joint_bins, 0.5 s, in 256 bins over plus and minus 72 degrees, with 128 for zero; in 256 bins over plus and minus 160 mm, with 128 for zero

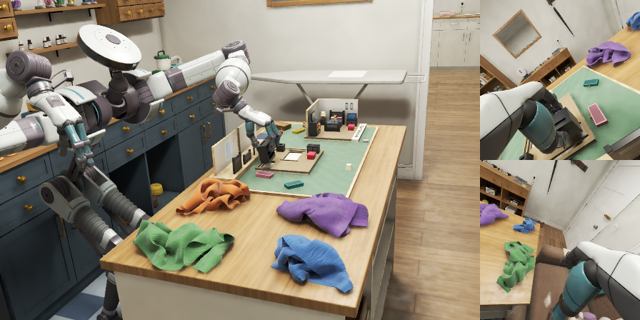R joints 133 99 -60 116 -97 92 -145, 523 -605 300, 1 1 -100, 93 -36 1, 119, tips 21 -14 152, 30 130 154, 6 130 155. L joints 149 47 -111 125 52 -75 88, 732 131 99, 16 7 -98, -99 -4 -16, 31, tips 21 -33 153, 33 -84 154, 9 -84 154. Torso joints 277. Base. Camera 1431 -1428 670, -43 83 -34, 90 44 -7

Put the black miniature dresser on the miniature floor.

128 128 128 128 128 128 128 255 128 128 128 128 128 128 128 128 128 127 127 127 128 126 127 129 34 128 128 128 128 128 128 128 128 128 128 128 128 128
